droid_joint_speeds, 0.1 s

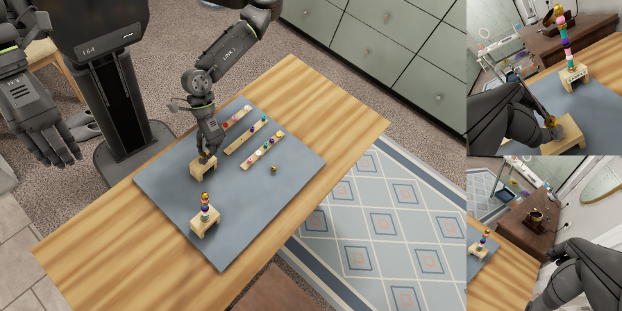R joints -22 135 49 104 108 -69 47, 499 -218 448, 0 0 -100, 100 0 0, 81, tips 13 -10 103, 18 89 104, 3 90 105, -11 90 102, -24 88 86. L joints 96 37 -114 120 40 -62 116, 501 57 118, 4 -30 -95, -99 -15 0, 7, tips 12 -25 105, 13 -53 105, 5 -37 56, -8 -35 51, -18 -34 45. Torso joints 752. Base. Camera 873 -192 892, -36 35 -87, 61 79 7

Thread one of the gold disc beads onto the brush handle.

[0.00, 0.00, 0.00, 0.01, 0.00, 0.00, 0.00, 0.00, 0.000, 0.000, 0.000, 0.000, 0.000, 0.000, 0.000, 0.000, 0.000, 0.000, 0.000, 0.000, 0.000, 0.000, 0.000, -0.12, -0.01, -0.03, -0.07, -0.13, 0.05, 0.03, 1.00, 0.003, 0.020, 0.002, -0.006, -0.011, 0.004, 0.000, 0.000, 0.000, 0.000, 0.000, 0.000, 0.000, 0.000, 0.000, 0.002, 0.000, 0.000, 0.00]
